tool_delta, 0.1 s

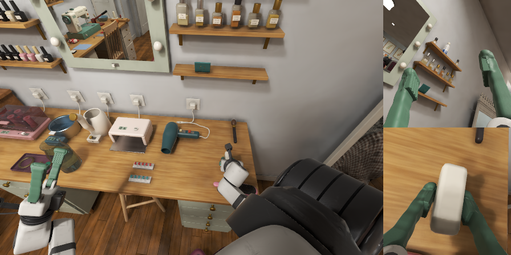R 173 676 417, 8 72 69, 99 0 -12, 30. L -342 346 215, 32 -72 62, 30 -54 -78, 86. Camera 744, 0 73 68, 100 0 0

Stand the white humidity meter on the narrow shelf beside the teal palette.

R527500466499500499489 L500501500
